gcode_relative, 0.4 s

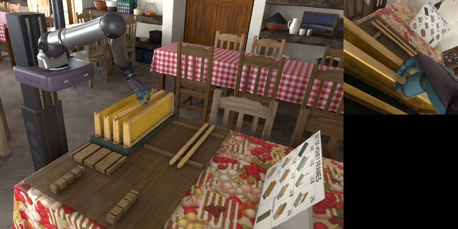R 360 278 937, 3 -2 -100, 100 2 3, 14, tips 15 33 124, 23 62 125, 6 62 125, -10 42 56, -22 42 51. Base. Camera 1100 -802 1526, -41 79 -45, 88 48 5

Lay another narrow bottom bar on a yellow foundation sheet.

G91 G1 X-0.7 Y0.4 Z-4.9 A0.6 B0.1 C0.0 S0.0
M100 (thumb) -1.1 0.3 -0.3
M100 (index) 0.0 -2.3 -0.8
M100 (ring) 0.5 1.5 -1.5
